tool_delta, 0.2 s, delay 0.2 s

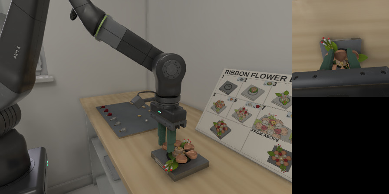R 56 267 442, 0 100 1, -48 -1 88, 32. Base. Camera 346, 0 27 96, 100 1 0

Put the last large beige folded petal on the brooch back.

R499499515501500501497 B500500500
